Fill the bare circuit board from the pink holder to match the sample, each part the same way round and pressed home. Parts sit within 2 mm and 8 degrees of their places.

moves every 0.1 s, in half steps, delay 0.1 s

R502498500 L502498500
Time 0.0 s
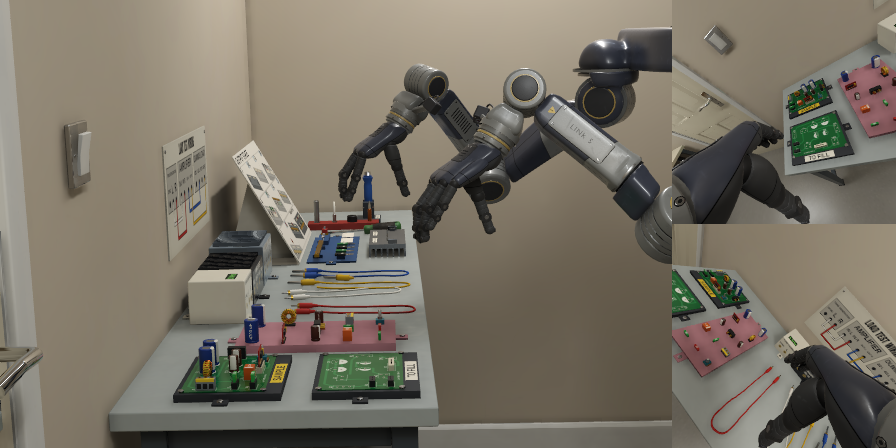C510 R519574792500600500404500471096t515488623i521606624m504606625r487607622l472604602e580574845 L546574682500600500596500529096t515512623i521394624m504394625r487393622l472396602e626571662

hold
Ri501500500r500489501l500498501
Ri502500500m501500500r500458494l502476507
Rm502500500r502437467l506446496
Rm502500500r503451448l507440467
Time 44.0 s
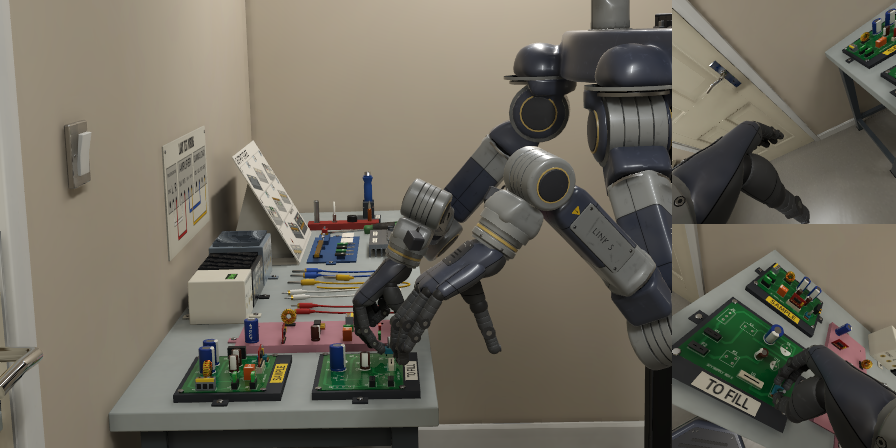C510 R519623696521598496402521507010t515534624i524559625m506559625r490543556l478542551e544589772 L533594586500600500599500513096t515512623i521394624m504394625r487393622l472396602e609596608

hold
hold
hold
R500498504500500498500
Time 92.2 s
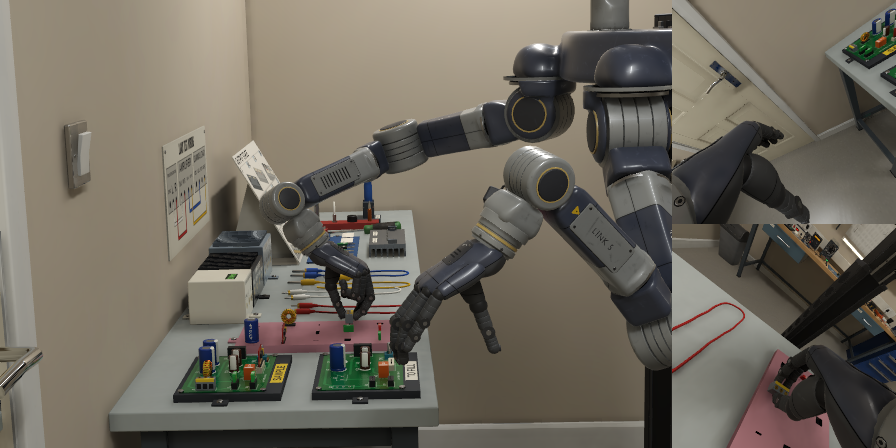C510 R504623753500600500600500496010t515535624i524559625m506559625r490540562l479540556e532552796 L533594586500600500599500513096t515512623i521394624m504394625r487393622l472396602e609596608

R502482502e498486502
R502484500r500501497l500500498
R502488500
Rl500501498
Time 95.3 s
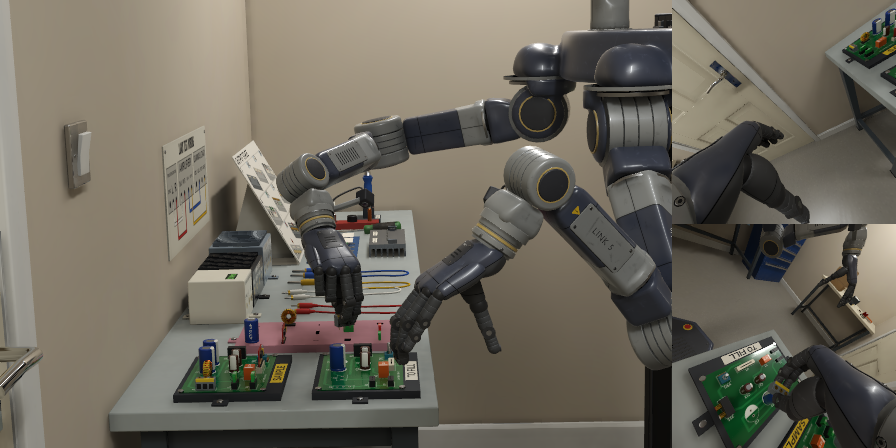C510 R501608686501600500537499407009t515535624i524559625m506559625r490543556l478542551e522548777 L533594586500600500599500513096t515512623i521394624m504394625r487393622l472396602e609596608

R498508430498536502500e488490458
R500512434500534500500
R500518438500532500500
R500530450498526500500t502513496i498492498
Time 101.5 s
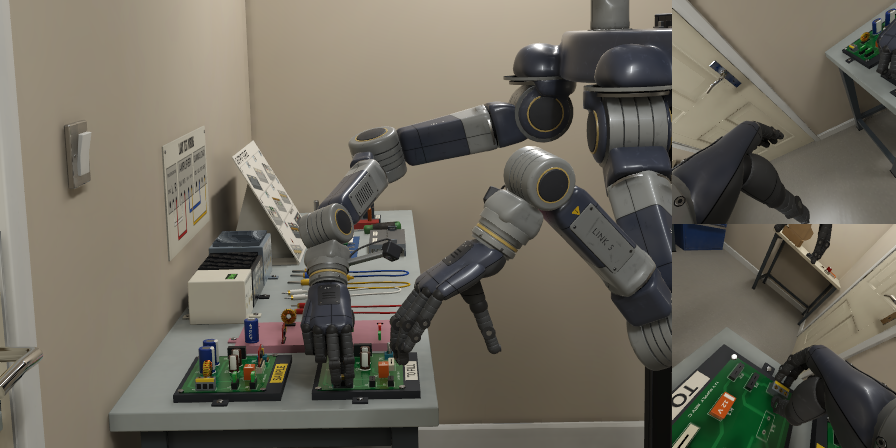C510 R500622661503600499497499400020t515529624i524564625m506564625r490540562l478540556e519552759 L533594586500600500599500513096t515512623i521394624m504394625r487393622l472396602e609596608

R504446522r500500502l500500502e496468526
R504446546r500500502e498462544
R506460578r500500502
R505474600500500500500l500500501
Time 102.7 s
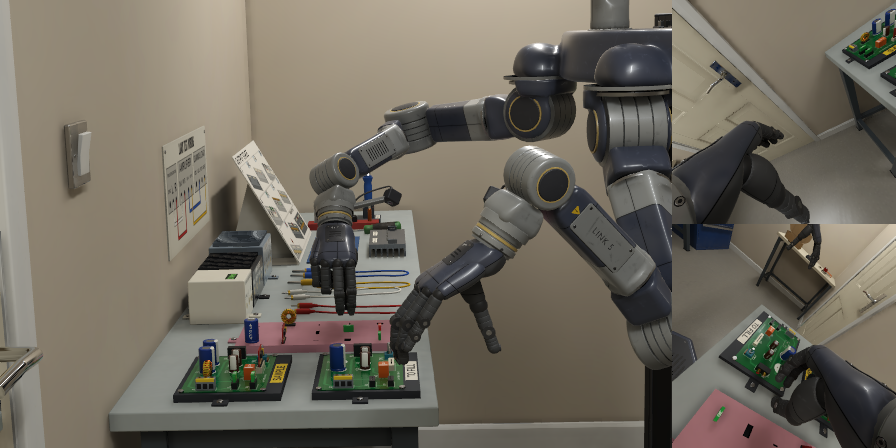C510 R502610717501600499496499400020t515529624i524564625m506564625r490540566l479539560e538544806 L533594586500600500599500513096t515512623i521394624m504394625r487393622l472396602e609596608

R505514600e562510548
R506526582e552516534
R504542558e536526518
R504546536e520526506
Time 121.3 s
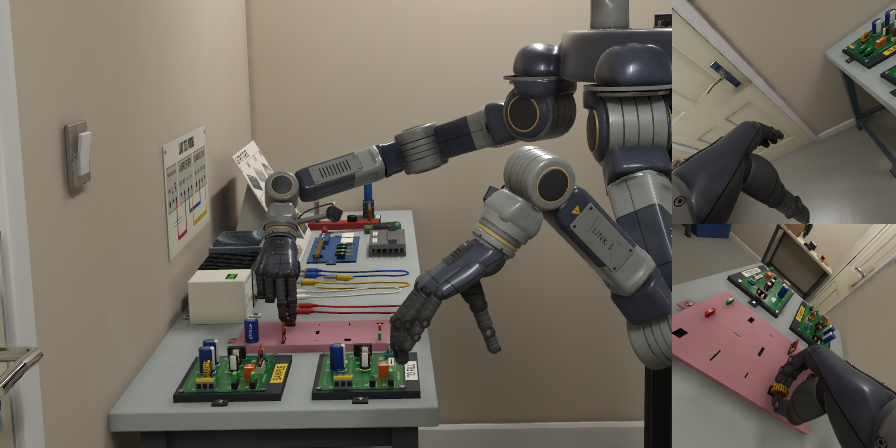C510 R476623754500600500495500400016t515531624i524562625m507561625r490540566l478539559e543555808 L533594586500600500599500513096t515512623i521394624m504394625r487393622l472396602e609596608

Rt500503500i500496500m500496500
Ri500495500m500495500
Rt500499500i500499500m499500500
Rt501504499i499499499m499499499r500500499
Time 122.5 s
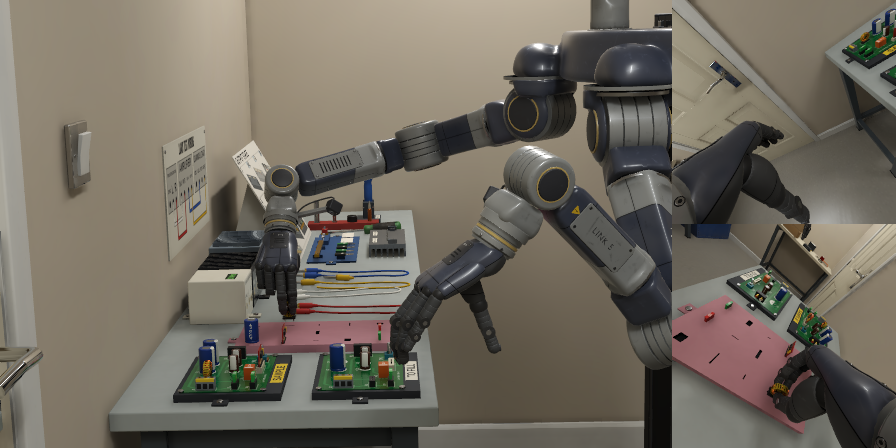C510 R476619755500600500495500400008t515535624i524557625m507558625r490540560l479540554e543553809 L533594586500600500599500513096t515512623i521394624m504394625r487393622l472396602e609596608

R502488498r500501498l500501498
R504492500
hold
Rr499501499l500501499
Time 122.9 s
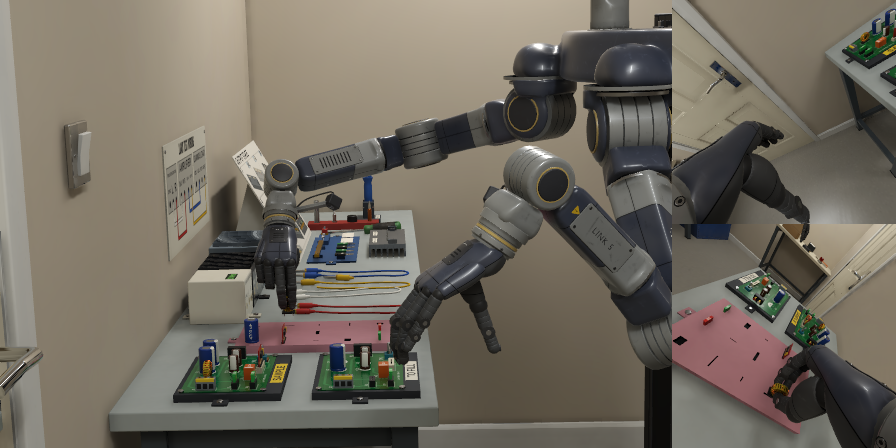C510 R476617754500600500495500400008t515535624i524557625m507557625r491541557l479541552e543552809 L533594586500600500599500513096t515512623i521394624m504394625r487393622l472396602e609596608

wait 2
R502480498r500501499l500500499
R504462492500504500500
R508458476498514500500e504472512
R514462460498522500500e508474514
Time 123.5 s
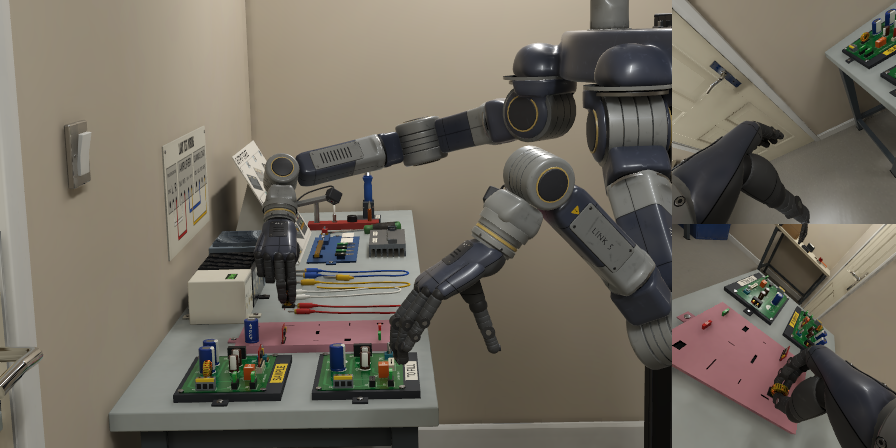C510 R476613754500600500494500400008t515535624i524557625m507557625r490542556l478542551e544550810 L533594586500600500599500513096t515512623i521394624m504394625r487393622l472396602e609596608

R518472448498530500500e508480512
R518482438498534500500
R520488436498536500500
R520492434496536500500
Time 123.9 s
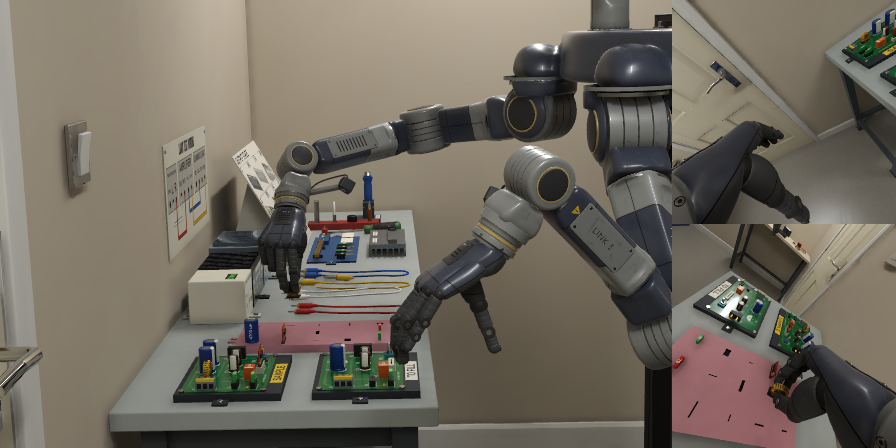C510 R479607741500600499470499405008t515535624i524557625m507557625r490543556l478542551e545544813 L533594586500600500599500513096t515512623i521394624m504394625r487393622l472396602e609596608

R520494436496536500500e484454492
R522496436498536500500e472438482
R522498436498536500500e468438472
R522498436496536500500e466456466
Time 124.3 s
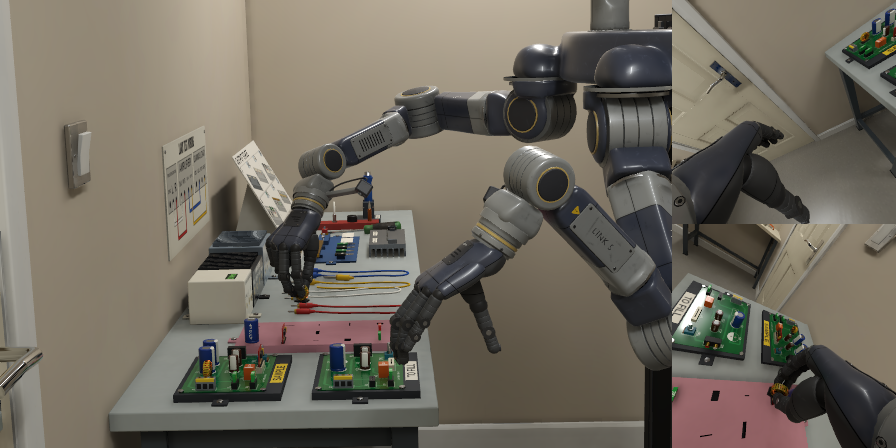C510 R483606728499600497448497415008t515535624i524557625m507557625r490543556l478542551e542535811 L533594586500600500599500513096t515512623i521394624m504394625r487393622l472396602e609596608

R522498436496536500500e466484464
R522498436496538500500e466512464
R520498436496538500500e464536458
R518498436496538502500e462546452 Le500502496
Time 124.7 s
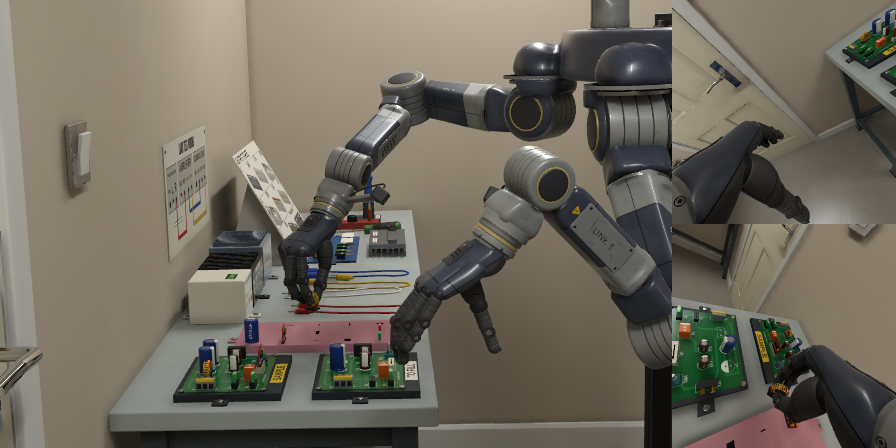C510 R488606713499600495427496432008t515535624i524557625m507557625r490543556l478542551e535530803 L533594586500600500599500513096t515512623i521394624m504394625r487393622l472396602e609596609

R518498436498538502500e460544440
R518496434498538502500e460542432
R520500434498538502500e460538418
R522502436498538504500e462528410
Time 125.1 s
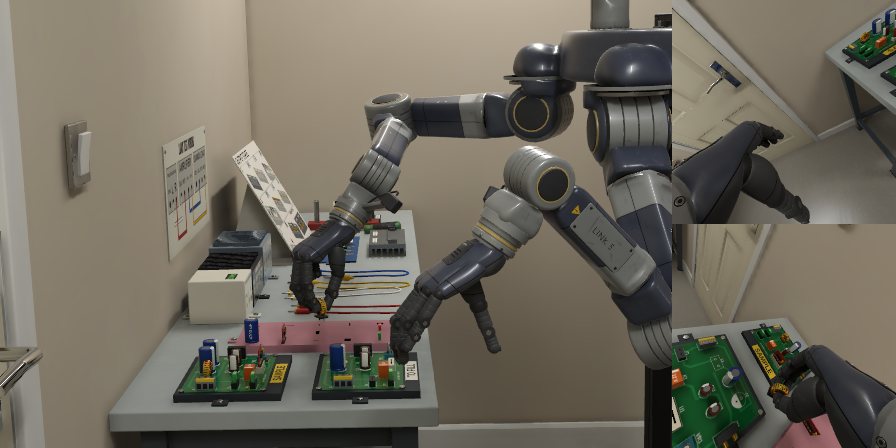C510 R492606698496600494411494456008t515535624i524557625m507557625r490543556l478542551e526540791 L533594586500600500599500513096t515512623i521394624m504394625r487393622l472396602e609596608

R522504436498536504500
R520508436498536502500t500510497r500501500
R518512440498534502500
R518518446498532502500e495524404
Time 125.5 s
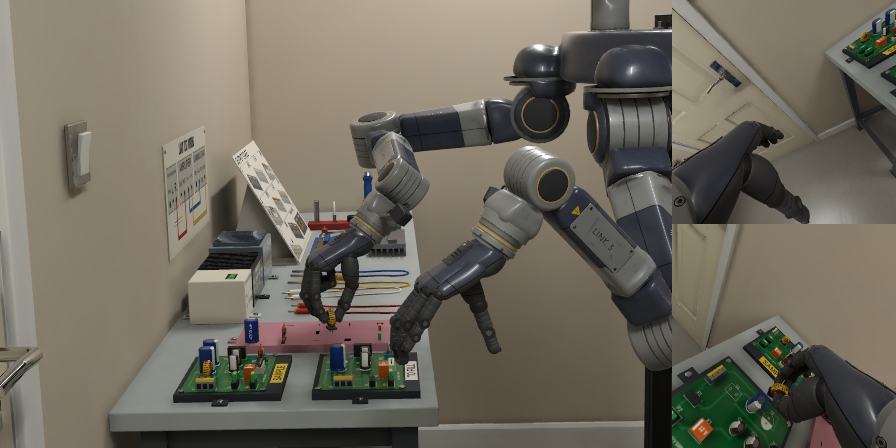C510 R497608682492600494401492486008t515535624i524557625m507558625r490543556l478542551e519549764 L533594586500600500599500513096t515512623i521394624m504394625r487393622l472396602e609596608

R516530456498526502500e500520418
R514540466500520502500
R508540482500512500500
R504534494
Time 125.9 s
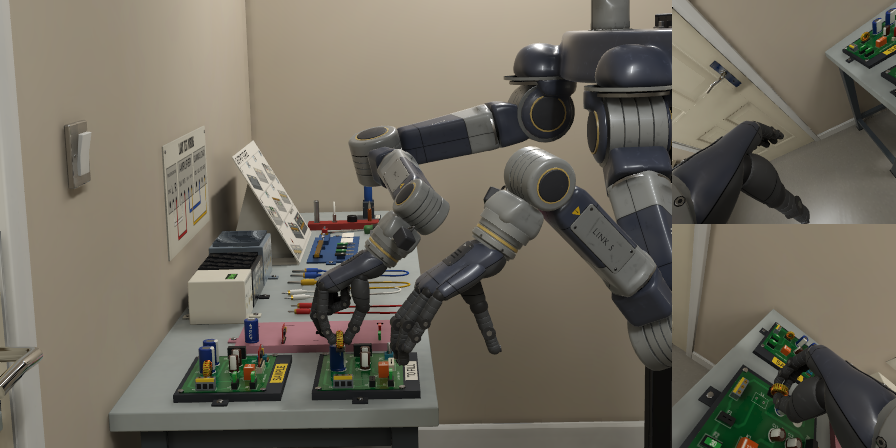C510 R500614673490599495401490503008t515535624i524557625m507558625r490543556l478542551e520552751 L533594586500600500599500513096t515512623i521394624m504394625r487393622l472396602e609596608

R502524502
R502516502
R500508502
hold
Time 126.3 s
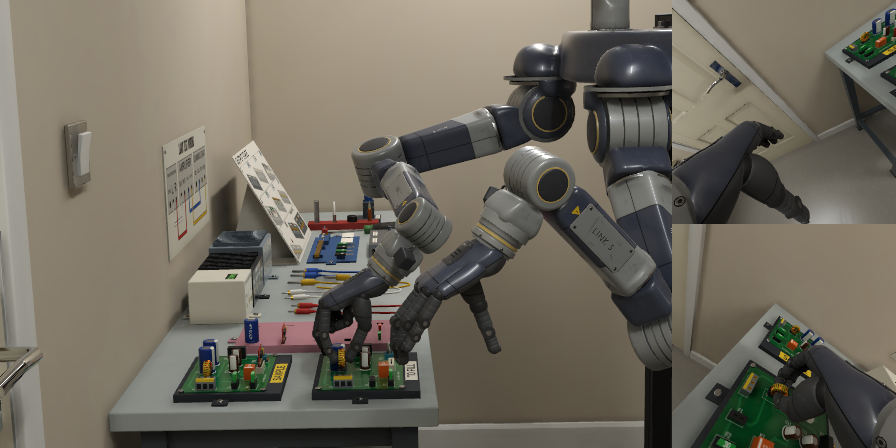C510 R500620672490599495401491505008t515535624i524557625m507558625r490543556l478542551e521556750 L533594586500600500599500513096t515512623i521394624m504394625r487393622l472396602e609596608

hold
hold
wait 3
R502500504
hold
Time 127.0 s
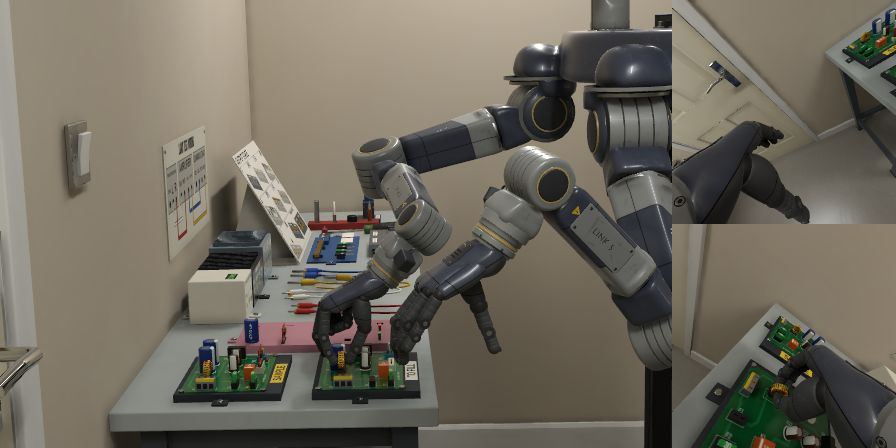C510 R500620672490599495401491505008t515535624i524557625m507558625r490543556l478542551e521556750 L533594586500600500599500513096t515512623i521394624m504394625r487393622l472396602e609596608

hold
hold
R502498502504502502500
R502498500508502502500
R502500498508502502500
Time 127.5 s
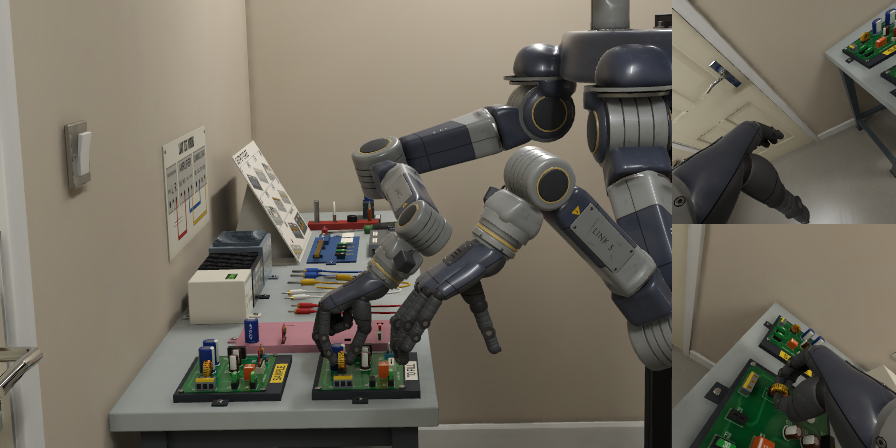C510 R500621672490599497401490505008t515535624i524557625m507558625r490543556l478542551e521556749 L533594586500600500599500513096t515512623i521394624m504394625r487393622l472396602e609596608

R502500500508502502500
R502500502506502502500
R502498502504502500500
R502500502
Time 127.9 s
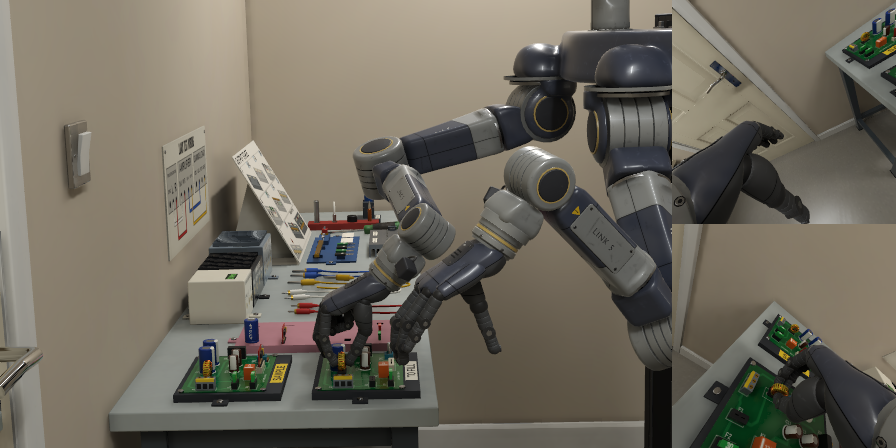C510 R500621672489599503401488506008t515535624i524557625m507558625r490543556l478542551e521556745 L533594586500600500599500513096t515512623i521394624m504394625r487393622l472396602e609596608

R502502502
R502504502
R500504502e500496496
R502506502
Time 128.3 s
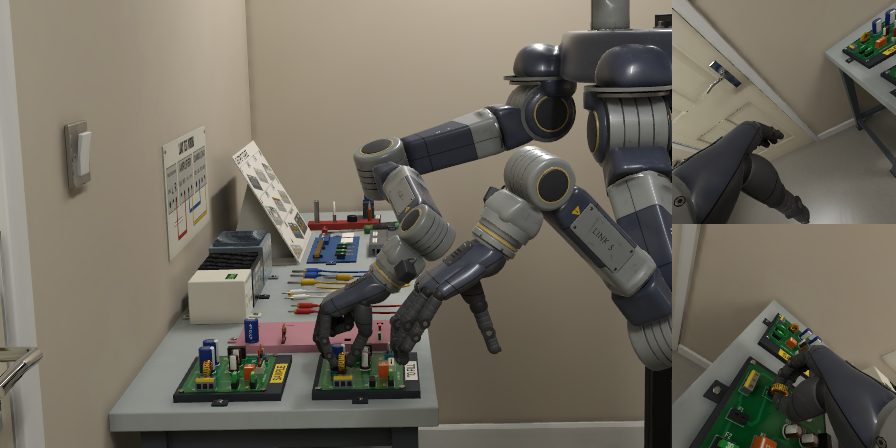C510 R500621672489599504401489507008t515535624i524557625m507558625r490543556l478542551e521556745 L533594586500600500599500513096t515512623i521394624m504394625r487393622l472396602e609596608

R502506502
hold
R502504502
hold
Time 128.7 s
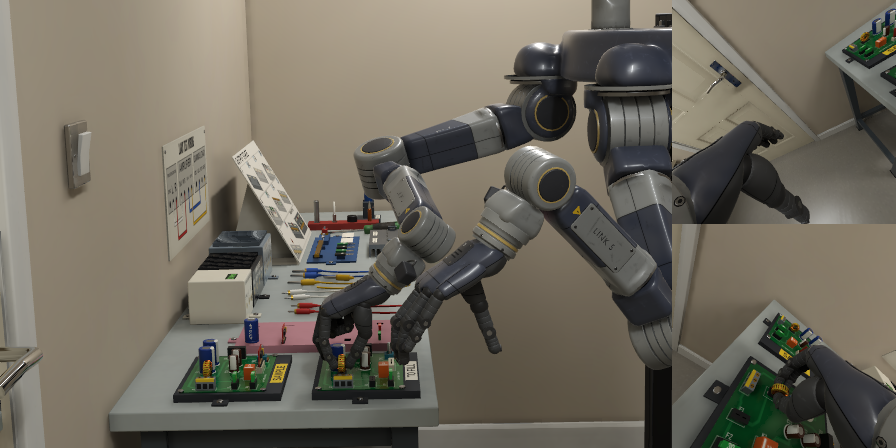C510 R500622672489599504401489507008t514535623i524557625m507558625r490543556l478542551e521556744 L533594586500600500599500513096t515512623i521394624m504394625r487393622l472396602e609596608

Ri499496499m499494497
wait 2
R502508502t502517493i499492497m499490495l501500501
R502512502t503526489i498487495m499486493
R502518504t503526489
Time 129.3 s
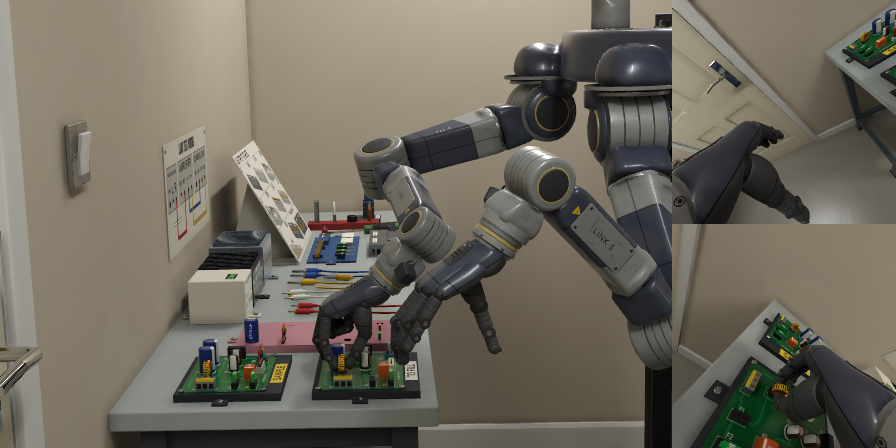C510 R500622672489599503401489507007t514536623i524557625m505557624r490543556l478542551e521556744 L533594586500600500599500513096t515512623i521394624m504394625r487393622l472396602e609596608

R502524504m500486493
R502528504
R502528506
R502526504t505526489i497487495
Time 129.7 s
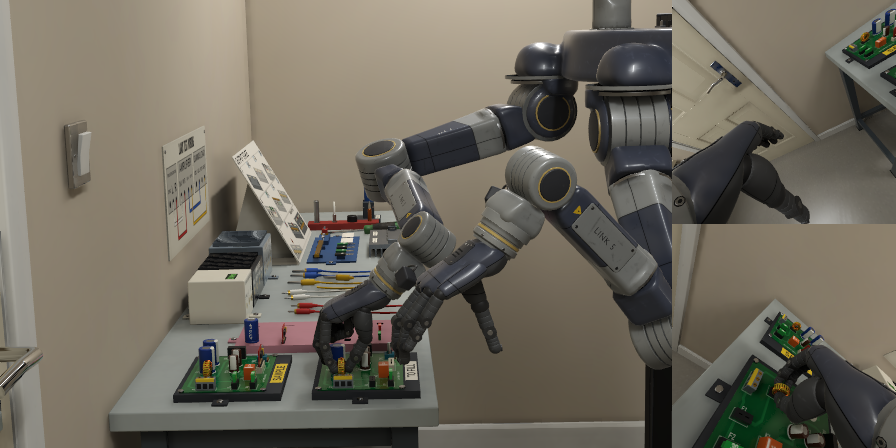C510 R500624672488599503401488507006t514536623i524557625m506557624r490543556l479542551e522557744 L533594586500600500599500513096t515512623i521394624m504394625r487393622l472396602e609596608

hold
R502520504
R502514504
R502508504
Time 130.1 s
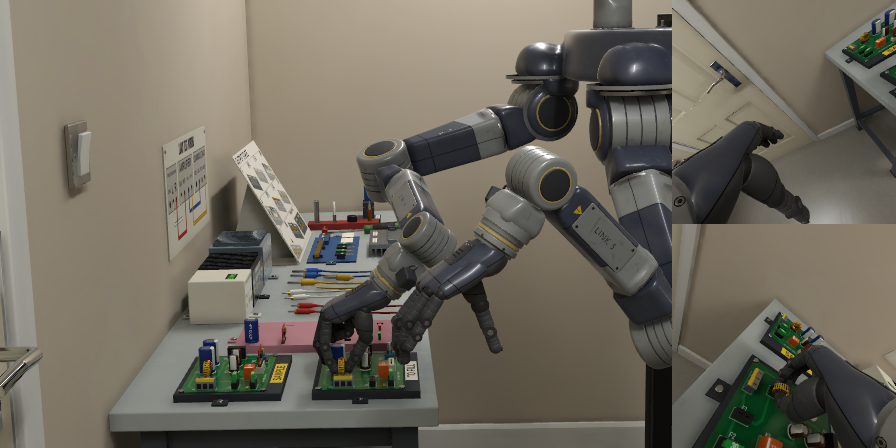C510 R500624672488599503401488507006t514537623i523557625m506557624r490543556l479542551e522557744 L533594586500600500599500513096t515512623i521394624m504394625r487393622l472396602e609596608

R502504504
hold
R502504502
hold
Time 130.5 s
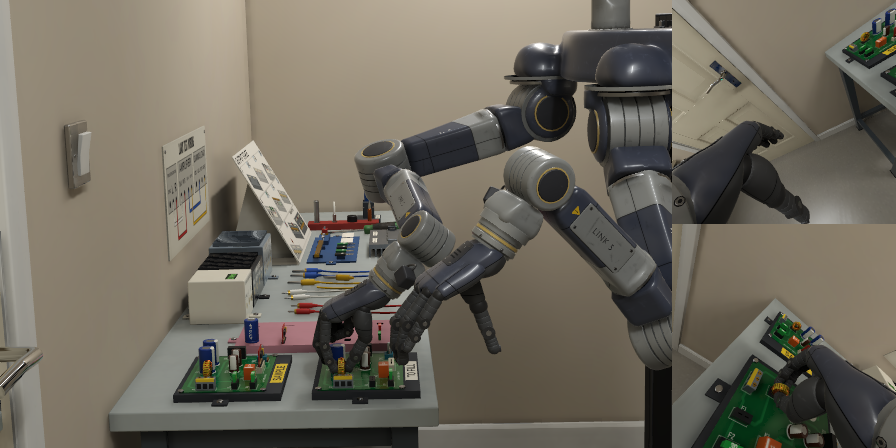C510 R500624672489599504401489507006t514536623i523557625m506557624r490543556l479542551e522557744 L533594586500600500599500513096t515512623i521394624m504394625r487393622l472396602e609596608

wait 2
R502502502t502514495i499493497m499493497
Rt501500500i500499500m500499500
Rt500499500i500501500m500501500
R502498502t500498500i500503500m500503500
R504486502t500497500i500504500m500504500e496488498
R502468504t500492500i500509500m500508500r500499502l500499501e492476504
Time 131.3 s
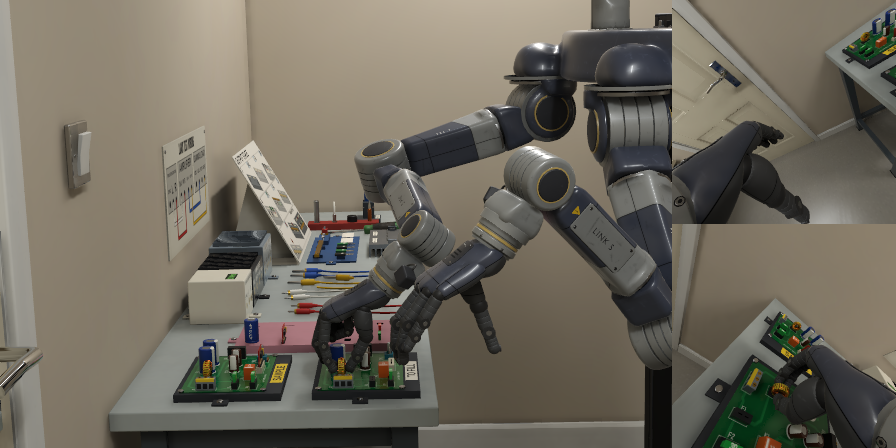C510 R500623672489599504401489507012t514533623i523560625m506560625r490543556l479542551e522557744 L533594586500600500599500513096t515512623i521394624m504394625r487393622l472396602e609596608

R496452510500496500500t501489501i500511500m500510500r500498506l500498504
R488444520500490500500t501492501r500499504l500499503
R474456542500480498500r500497504l501498503
R464474560498470496500r500499504l501498503e493472598
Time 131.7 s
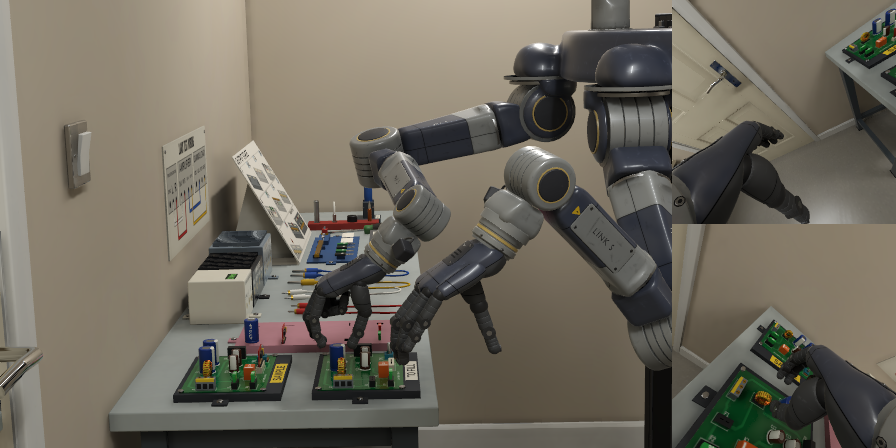C510 R497612677489599503401489498033t515523624i523571625m506570625r490541561l478540555e519550753 L533594586500600500599500513096t515512623i521394624m504394625r487393622l472396602e609596608

R458486568498466496500m500501500r500499504e501470610
R456492570500464496500r500500502l500500502
R456494568500464496500r500500502
R456498568500464496500l500500501e525476594
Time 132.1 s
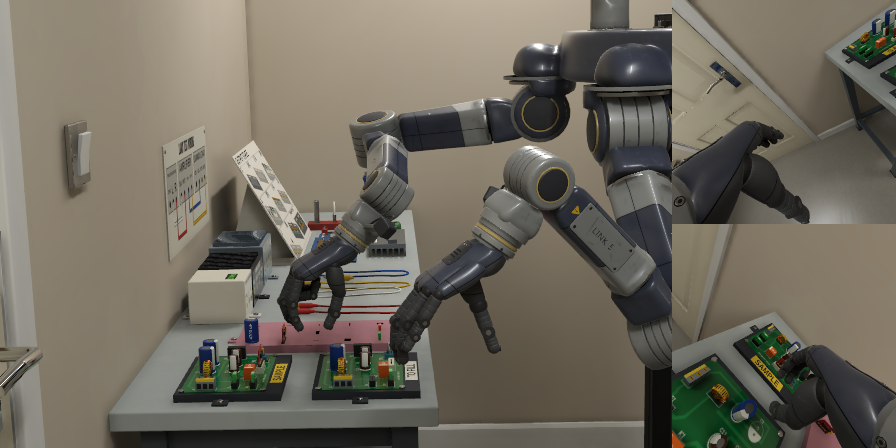C510 R488610690492600500404492475034t515523624i523571625m506571625r490540565l479538558e520546771 L533594586500600500599500513096t515512623i521394624m504394625r487393622l472396602e609596608

R458500568500464496500l500500501e528472580
R456500568500464496500e530470572
R456500568500462496500l500501501e526468554
R456498568500464496500e522466542
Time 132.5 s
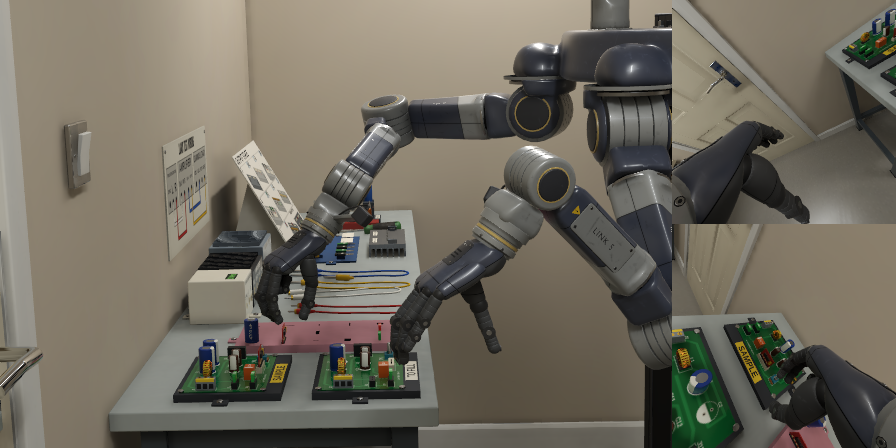C510 R478610704496600499414496449034t515523624i523571625m506571625r490540566l479538559e526540790 L533594586500600500599500513096t515512623i521394624m504394625r487393622l472396602e609596608

R458498566502466498500
R458500562502466498500
R460502560502466498500
R464506558502468498500
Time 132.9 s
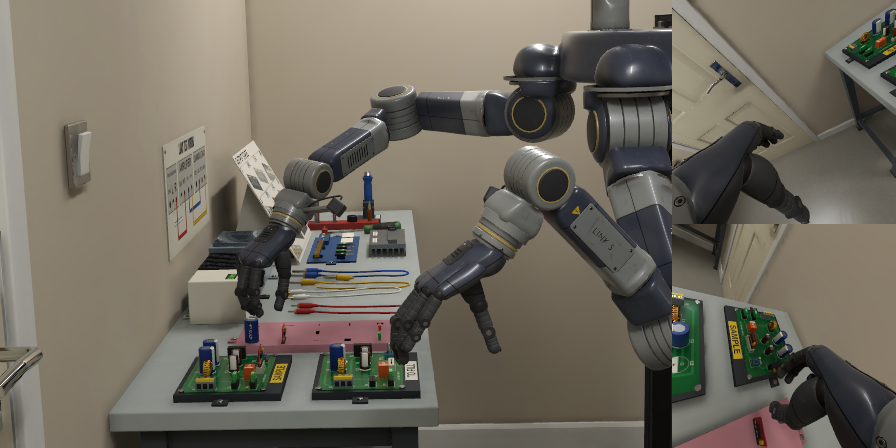C510 R466611720498600499432498426034t515523624i523571625m506571625r490540566l478539560e531538799 L533594586500600500599500513096t515512623i521394624m504394625r487393622l472396602e609596608

R470516548500472498500
R478526536500476498500
R488532522502486498500
R498532508502494500500e498520490
